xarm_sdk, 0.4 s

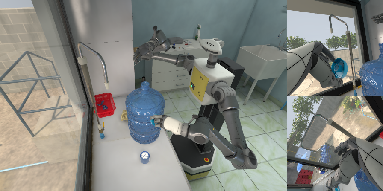R 574 54 675, 22 97 -11, 90 -24 -36, 87, tips 10 -1 134, 25 102 135, 6 103 135, -11 104 131. L 576 350 430, 47 -68 -57, -73 6 -68, 36, tips 13 -14 134, 17 -83 135, 7 -48 68, -11 -46 61. Camera 770 888 1044, -18 -77 -61, -97 23 0
right.set_servo_cartesian([574.4, 54.4, 674.9, -107.8, -68.1, 4.0])
right.set_gripper_position(714)
right.move_thumb(10.2, -0.8, 133.9)
right.move_index(24.7, 102.5, 135.5)
right.move_middle(6.4, 102.7, 135.3)
right.move_ring(-11.3, 103.6, 131.3)
left.set_servo_cartesian([576.2, 349.9, 429.8, -130.1, -27.9, -123.9])
left.set_gripper_position(295)
left.move_thumb(12.5, -13.5, 133.9)
left.move_index(16.5, -83.0, 135.2)
left.move_middle(6.7, -48.4, 67.7)
left.move_ring(-10.9, -46.2, 60.5)

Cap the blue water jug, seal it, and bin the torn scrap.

right.set_servo_cartesian([587.3, 147.5, 636.6, -78.4, -67.1, -11.1])
right.set_gripper_position(717)
right.move_thumb(10.5, -1.1, 133.9)
right.move_index(24.7, 102.6, 135.5)
right.move_middle(6.4, 102.8, 135.3)
right.move_ring(-11.4, 104.3, 131.3)
left.set_servo_cartesian([574.1, 324.3, 528.5, -111.9, -37.7, -135.4])
left.set_gripper_position(171)
left.move_thumb(13.4, -33.8, 130.9)
left.move_index(18.4, -63.0, 131.2)
left.move_middle(6.7, -47.7, 68.2)
left.move_ring(-10.9, -45.4, 61.0)
